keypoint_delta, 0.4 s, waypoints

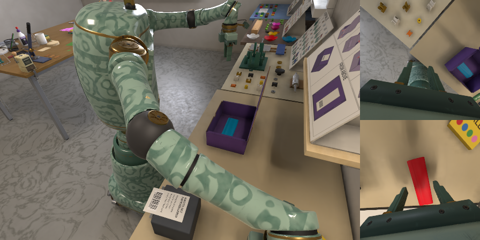R 164 573 153, 1 100 1, 97 0 -25, 66. L 207 406 981, 1 100 -1, 9 -1 -100, 39. Base. Camera 1360, -4 63 78, 100 7 0

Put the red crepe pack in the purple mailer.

R502503496500500499500499499 L500500500500500501500500501 B500500500
